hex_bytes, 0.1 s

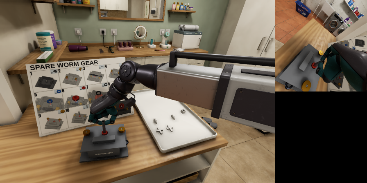R -113 365 379, 2 100 4, -99 2 -13, 0, tips 18 37 104, 19 57 104, 7 33 70, -8 29 64, -17 31 56. Base. Camera 1297, 2 50 87, 100 -4 0

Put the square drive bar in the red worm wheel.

7FA80B80A800800800FFF8007E680080081A8008008008007F97FE814800800800800800800
